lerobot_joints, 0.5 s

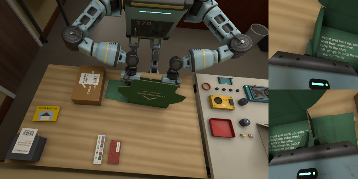R joints 108 33 -104 118 -136 80 -82, 494 -116 44, 49 -2 -87, -6 -100 -1, 30. L joints 112 35 -114 120 -144 69 -83, 498 123 27, 55 -6 -83, -10 -99 0, 9. Torso joints 403. Base. Camera 893 -110 805, -48 3 -88, -4 100 5
{"right_j1.pos": 107.6, "right_j2.pos": 32.8, "right_j3.pos": -103.9, "right_j4.pos": 118.4, "right_j5.pos": -136.4, "right_j6.pos": 79.6, "right_j7.pos": -81.9, "right_grip.pos": 28, "left_j1.pos": 111.8, "left_j2.pos": 34.9, "left_j3.pos": -113.7, "left_j4.pos": 119.8, "left_j5.pos": -144.0, "left_j6.pos": 69.2, "left_j7.pos": -83.5, "left_grip.pos": 8, "t1.pos": 403.5, "forward.pos": 0.0, "left.pos": 0.0, "turn_left.pos": 0.0}

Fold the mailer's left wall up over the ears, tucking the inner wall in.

{"right_j1.pos": 114.4, "right_j2.pos": 37.0, "right_j3.pos": -95.9, "right_j4.pos": 119.4, "right_j5.pos": -111.4, "right_j6.pos": 83.8, "right_j7.pos": -91.7, "right_grip.pos": 28, "left_j1.pos": 111.6, "left_j2.pos": 34.9, "left_j3.pos": -113.8, "left_j4.pos": 120.1, "left_j5.pos": -145.4, "left_j6.pos": 69.6, "left_j7.pos": -82.9, "left_grip.pos": 4, "t1.pos": 403.7, "forward.pos": 0.1, "left.pos": 0.2, "turn_left.pos": 0.0}
